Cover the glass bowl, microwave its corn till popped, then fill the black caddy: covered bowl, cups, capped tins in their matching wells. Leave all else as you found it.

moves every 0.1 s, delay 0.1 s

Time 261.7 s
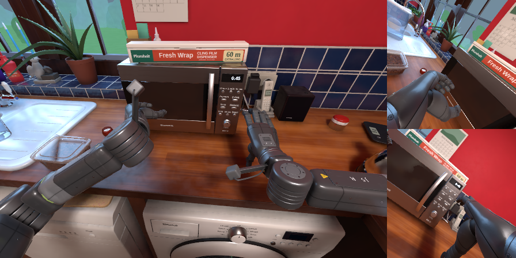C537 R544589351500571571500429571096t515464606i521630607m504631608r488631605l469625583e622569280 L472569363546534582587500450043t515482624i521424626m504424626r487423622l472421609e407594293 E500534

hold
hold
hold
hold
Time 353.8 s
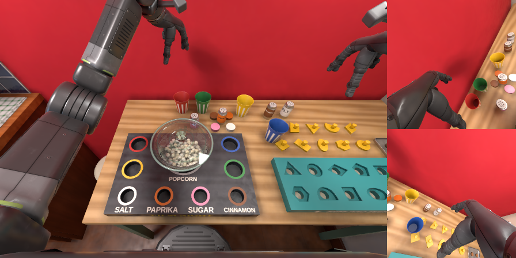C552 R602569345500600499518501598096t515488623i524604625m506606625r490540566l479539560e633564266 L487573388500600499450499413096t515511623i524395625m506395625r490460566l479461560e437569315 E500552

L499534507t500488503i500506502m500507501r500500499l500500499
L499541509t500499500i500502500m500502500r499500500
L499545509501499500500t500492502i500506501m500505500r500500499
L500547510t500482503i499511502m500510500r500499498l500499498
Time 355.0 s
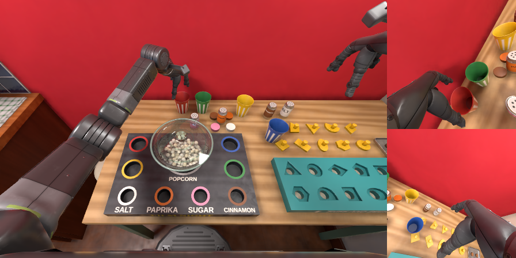C552 R602569345500600499518501598096t515488623i524604625m506606625r490540566l479539560e633564266 L487621397500600500451500413091t515507625i523403627m506399626r490460566l478461560e440589309 E500552

hold
L500510497t500498500m500502500
L501521496t500496500i500498499m500504500
L500526496i500498499m500504500
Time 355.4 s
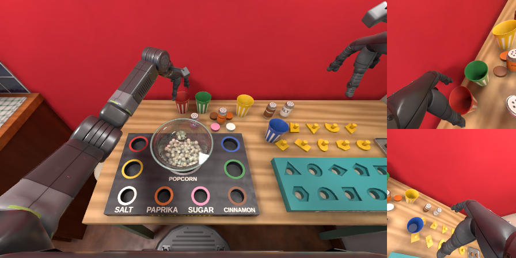C552 R602569345500600499518501598096t515488623i524604625m506606625r490540566l479539560e633564266 L488624397500600500451500413090t515506625i523403627m506400625r490460566l478461560e440591308 E500552

L499520498t500496500m500505500
L499512498t500496500m500505500
Lt500496500i501496498m500505500
Lt500497500i501491498m500505500
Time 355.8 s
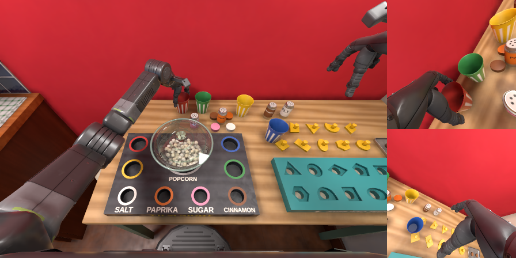C552 R602569345500600499518501598096t515488623i524604625m506606625r490540566l479539560e633564266 L488632396500600500451500413080t515501625i523405627m506406625r490460566l478461560e440593307 E500552

Lt500497500m500505500
Lt500497500m500505500
Lt500497500i500496499m500505500
Lt500497500m500505500
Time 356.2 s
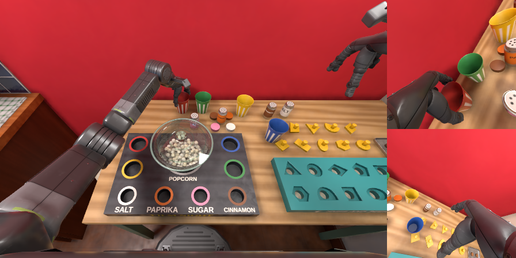C552 R602569345500600499518501598096t515488623i524604625m506606625r490540566l479539560e633564266 L488632396500600500451500413077t515497625i524398626m506412625r490460566l478461560e440593307 E500552

Lt500497500m500505500
Lt500497500m500505500
Lt500499500i500501500m500501500
Lt500495500i500503501m500502499r500500498l500500498
Lr500500497l501500497
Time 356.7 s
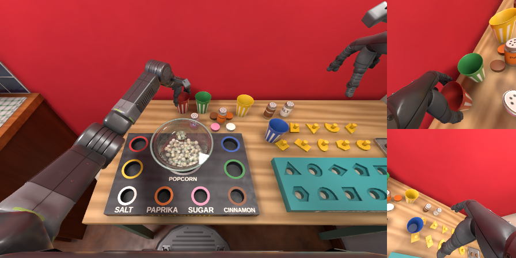C552 R602569345500600499518501598096t515488623i524604625m506606625r490540566l479539560e633564266 L488632396500600500451500413074t515495625i524398625m506416626r490460566l478461559e440593307 E500552

L499497499t500494500i500503501m500504499
L499487499t500496500r500500497l501499497
L498474498r500500497
L491464489500499499500l500500498
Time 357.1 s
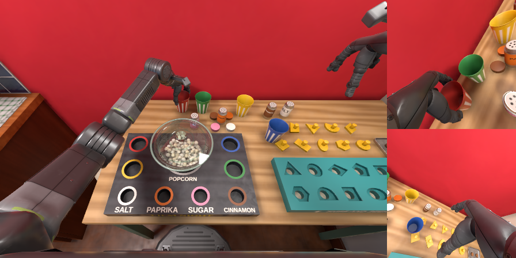C552 R602569345500600499518501598096t515488623i524604625m506606625r490540566l479539560e633564266 L488627396500600500451500413071t515494625i524400626m506416625r490460562l479460556e440592307 E500552

L483464478r500499498l500499498
L473476465500498500500e463512487
L467490457
L464500453499498500500
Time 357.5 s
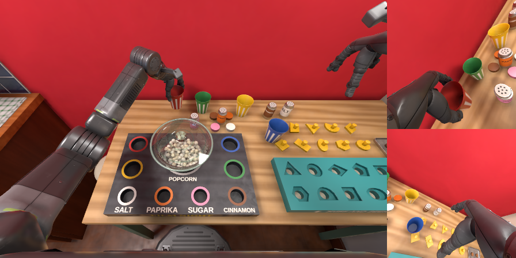C552 R602569345500600499518501598096t515488623i524604625m506606625r490540566l479539560e633564266 L478617384500600501453501412071t515494624i524400626m506416625r490459560l479459554e426597302 E500552

L464501453499498500500
L464501452
L465501453499499500500
L464502453499498500500
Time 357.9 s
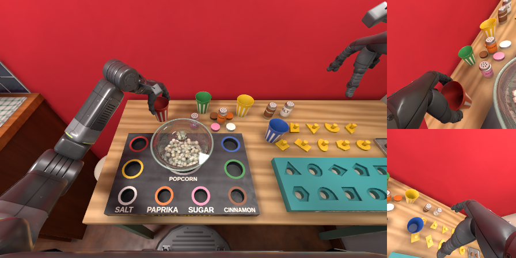C552 R603569346500600499518501598096t515488623i524604625m506606625r490540566l479539560e633564266 L464617365500600501455501411071t515494624i524400626m506416625r490459560l479459554e409604289 E500552

L464501453499498500500
L465501455499498500500
L468501458
L476501467499499500500
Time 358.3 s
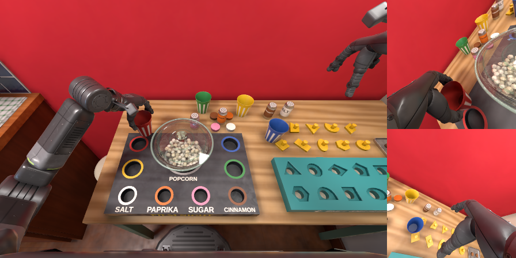C552 R603569346500600499518501598096t515488623i524604625m506606625r490540566l479539560e633564266 L450618347500600501457500410071t515494624i524400626m506416625r490459560l479459554e394606273 E500552

L483501477
L491500489
hold
Lt499496500r500499499
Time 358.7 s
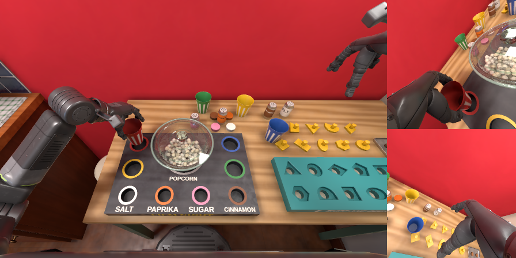C552 R603569346500600499518501598096t515488623i524604625m506606625r490540566l479539560e633564266 L446618341500600500458500409071t515494624i524400626m506416625r490459560l479459554e390605267 E500552

hold
hold
hold
L500507496
L500514493
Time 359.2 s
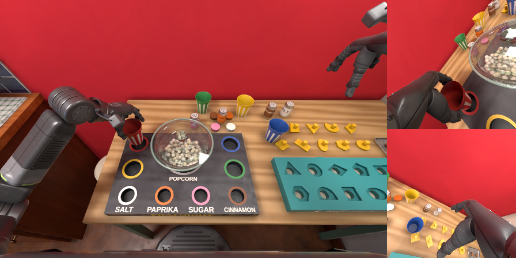C552 R603569346500600499518501598096t515488623i524604625m506606625r490540566l479539560e633564266 L446618341500600500458500409071t515494624i524400626m506416625r490458559l479459554e390605266 E500552

L500518494
L500517498
L499516499
L499514499
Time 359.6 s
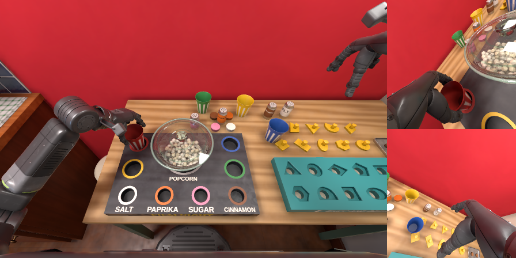C552 R603569346500600499518501598096t515488623i524604625m506606625r490540566l479539560e633564266 L446626340500600500458500409071t515494624i524400626m506416625r490458559l479459554e390607262 E500552

L499508499
hold
Lt499497500m500505500
hold
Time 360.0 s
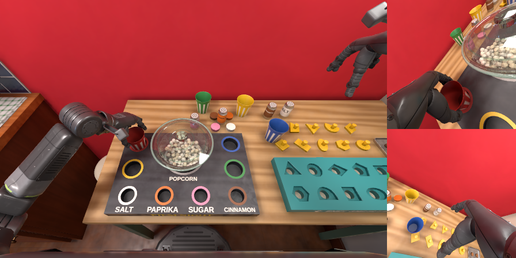C552 R603569346500600499518501598096t515488623i524604625m506606625r490540566l479539560e633564266 L446629340500600500458500409070t515493624i524400626m506415625r490458559l479459554e390608261 E500552

R498500500t500504501i500497500m500497500 Lt499498500m500504500
R493506506500499500500t500507502i500498500m500498500l500500499 Lt500499500m500502500
R486515514500498500500t500517504i500494502m500493501r500500498l500500498 Lt500501500i500499500m500499500
R478525522500496500500t500501501i500502499m500499500r500501500l500500499 Lt500502500
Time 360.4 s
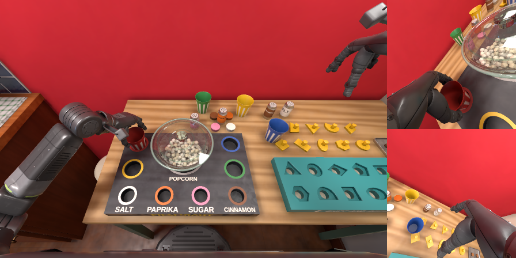C552 R601571348500600499517501598094t515493624i523599626m506604625r490540566l479539560e632566269 L446629340500600500458500409071t514493624i524400626m506415625r490458559l479459554e389608261 E500552

R473531528500495500500t500509502i501500500m500494501r500500499l500500499 L499498500t500503500i500498500m500498500
R470535531500495500500t500493499i500504499m500500499r500500501l500500501 L499489500t501503500m500498500
R469535532501495500500i500502499 L497479500500499500500t501507500i500498499m500494500r500500501l500500501
R469535532501495500500 L488469501500495500500t500508500i500497499m500490500r500500502
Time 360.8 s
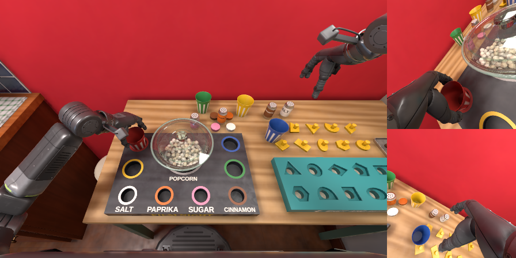C552 R590585359499600499511501599087t515498626i524600626m506600625r490540565l478539559e625573278 L446626339500600500458500409076t515496624i524399626m506412625r490458559l479459554e389606262 E500552

R470535531501495500500t500496499m500501500 L478465502500491500500i500496499r499500503l500501502
R470535531501495500500 L466467504500487500500t500503500r499499503
R469536531501495499500 L459471504500484500500i499500500r500500502l500500502
R469536531501495499500 L455474505500483500500i500502501r500500502l500500502
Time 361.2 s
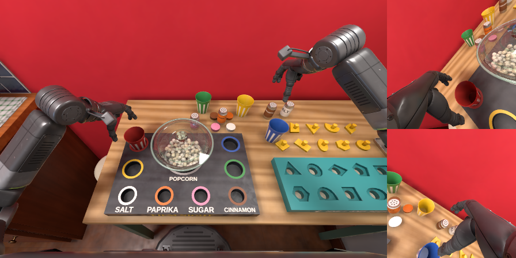C552 R578600373500600499503501600094t515492624i524601625m506601625r490540566l478539560e615580288 L436613341500600500471500404090t515503624i524395624m506403625r490458562l478460556e384600263 E500552

R470535531501495500500 L455474505500483500500i500503501r500500502
R472534530501495500500 L455474505500483500500i500504501r500500502l500500502
R474531528501496500500 L457474504500483500500i500503500
R480524522501497500500 L459475504500483500500i500500499r500501501
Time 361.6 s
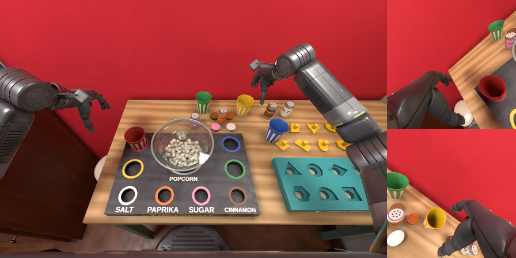C552 R564617388500600499495501600094t515492624i524601625m506601625r490540566l478539560e603586296 L415601344501600500499500400086t515503625i523402627m506403625r490458565l478460558e379593262 E500552

R487515514501498500500 L463478503500485501500i500501499l501501501
R494507506 L472483502500489501500i501499498r500501501
L482488501501493501500r500501501
L492493500500496500500
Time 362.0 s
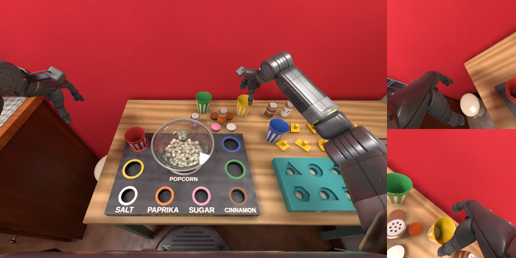C552 R560621392500600499493501600094t515492624i524601625m506601625r490540566l478539560e598587298 L403595345500600500515500401085t515503624i523404627m506403625r490459566l479461559e377589261 E500552

hold
hold
hold
hold
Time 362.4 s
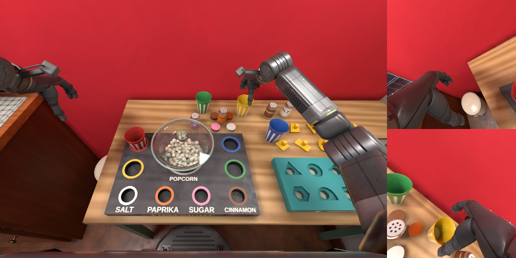C552 R560621392500600500493500600094t515492624i524601625m506601625r490540566l478539560e598587298 L402594345500600500517499402086t515503625i524402625m506403625r490460566l479461559e377588262 E500552

hold
R502498499 L502499499
hold
L502498499
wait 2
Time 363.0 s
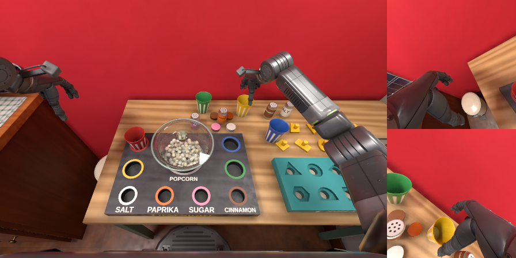C552 R561621392500600500493500600094t515492624i524601625m506601625r490540566l478539560e598587298 L402594345500600500517500401086t515503624i524402625m506403625r490460566l479461559e377588262 E500552

L501499499
R502502497t500506500i500494500m500494500
R504508496
R505515495i500495500
R504520496t500505500i500495500m500495500e503506495
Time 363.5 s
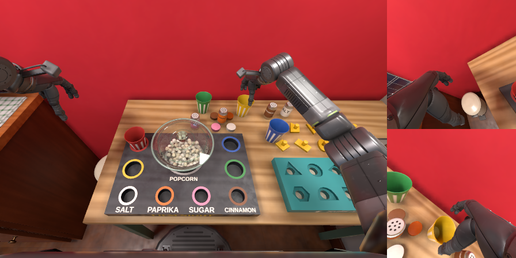C552 R562624391500600500493500600084t515497624i523595625m506596625r490540566l478539560e599589297 L402594345500600500517500401086t515503624i524402625m506403625r490460566l479461559e377588262 E500552

R502519498t500505500i500495500m500495500
R501516498t500506500i500495500m500495500
R500509499t500505500i500495500m500495500
R501503499t500505500i500495500m500495500
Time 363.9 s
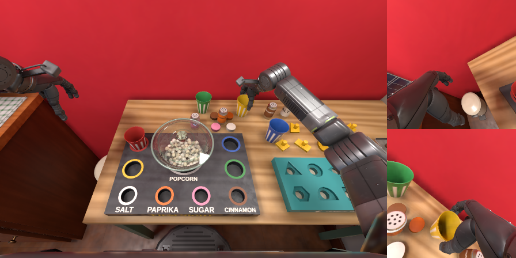C552 R562631390500600500493500600073t515503624i523590625m506591625r490540566l478539560e599591296 L402594345500600500517499401086t515503624i524402625m506403625r490460566l479461559e377588262 E500552

Rt500505500i500495500m500495500
Rt500505500i500495500m500495500
Rt501500500i500499500m500495500
Rt500501500m500499500
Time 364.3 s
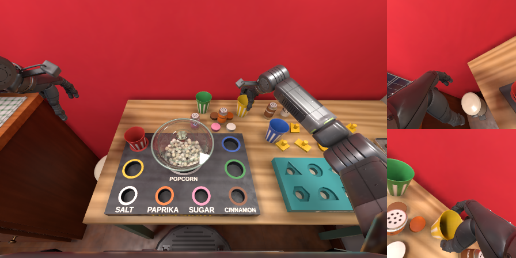C552 R562631390500600500493500600064t515506624i524586625m506585625r490540566l478539560e599591296 L402594345500600500517500401086t515503624i524402625m506403625r490460566l479461559e377588262 E500552

Rt500507500i500498500m500499500r500500499l501500499
Rt500508500r500500497l501500497
Rt500508500i500497500m500498500
Ri500496500m500497500r500500497
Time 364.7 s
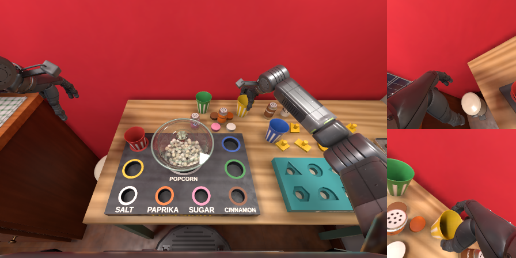C552 R562631390500600500493500600064t515507624i524586625m506586625r490540564l479539557e599591296 L402594345500600500517499401086t515503625i524402625m506403625r490460566l479461559e377588262 E500552

Rr500500497l500500498
R501492499l500500498
R501481499r500501498l500501498
R500465499
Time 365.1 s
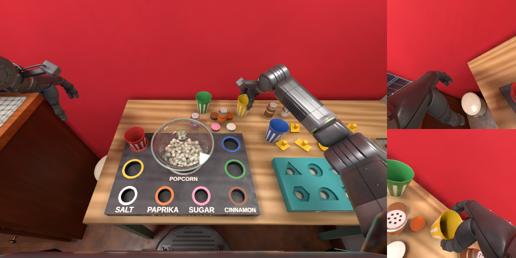C552 R562628390500600500493500600063t515507624i524586625m506586625r490540561l479540555e600590296 L402594345500600500517499401086t515503624i524402625m506403625r490460566l479461559e377588262 E500552

R500452499
R501444499r500501499l500501499
R501441499
R497442497500499500500e500473511
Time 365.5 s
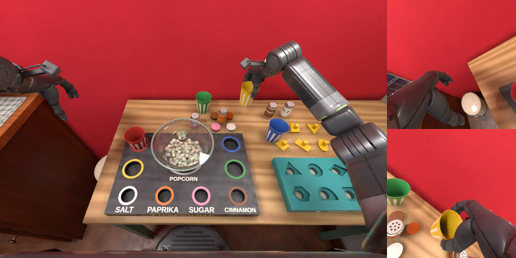C552 R562604390500600500493500600063t515507624i524586625m506586625r490541560l478541554e601581300 L402594345500600500517500401086t515503624i524402625m506403625r490460566l479461559e377588262 E500552

R490444493500497500500
R479451485500495500500
R467465477500492500500
R458480471500490500500
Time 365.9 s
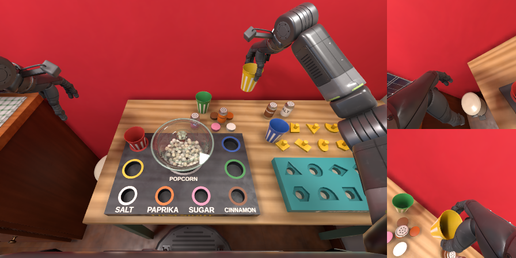C552 R554588385500600500486500599063t515507624i524586625m506586625r490541559l478541554e599573303 L402594345500600500517499401086t515503625i524402625m506403625r490460566l479461559e377588262 E500552

R454491468499489500500
R452497467499488501500
R452499467500488501500
R454499468500488500500
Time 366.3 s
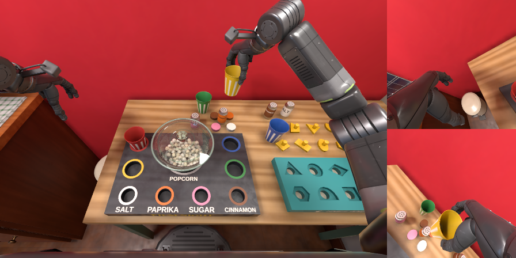C552 R534585372500600500470500595063t515507624i524586625m506586625r490541559l478541554e595575305 L402594345500600500517499401086t515503624i524402625m506403625r490460566l479461559e377588262 E500552

R453500467500488500500e484502507
R453500467499488500500
R453499467499488501500
R453499468500488501500
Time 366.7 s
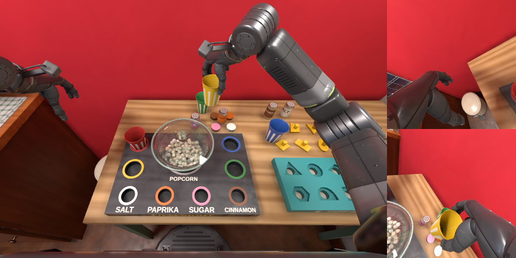C552 R514586358500600500454500589063t515507624i524586625m506586625r490541559l478541554e587576308 L402594345500600500517499401086t515503624i524402625m506403625r490460566l479461559e377588262 E500552

R452499467500489500500
R453499468500489500500
R453498467500488501500
R453498467500488501500e471490509
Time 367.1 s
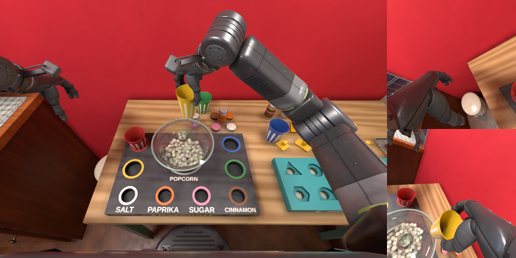C552 R494586345500600500440500580063t515507624i524586625m506586625r490541559l478541554e575577312 L403594345500600500517499401086t515503625i524402625m506403625r490460566l479461559e378588262 E500552

R453499467500488500500e472484509
R453499468500489500500e468488507
R453499467499488501500t502506500i499496500e461495504
R453499468500488501500e460497502
